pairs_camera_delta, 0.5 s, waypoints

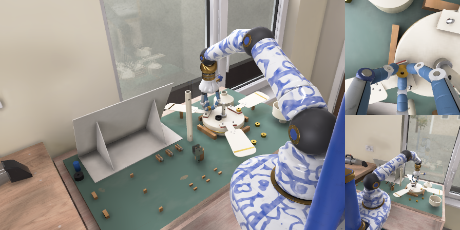R 176 -40 1255, 8 85 52, 28 48 -83, 17, tips 0 -16 147, 14 9 147, -15 8 147. Base. Camera 733, -8 -85 -52

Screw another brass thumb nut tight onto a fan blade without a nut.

position x=+0 y=+0 z=+0 rotation rx=+3.0 ry=+29.7 rz=+18.4 grip=-16 thumb thumb_x=+0 thumb_y=+11 thumb_z=-6 index index_x=-13 index_y=-10 index_z=-9 middle middle_x=+13 middle_y=-8 middle_z=-8 | base forward=+0 left=+0 turn_left=+0.0
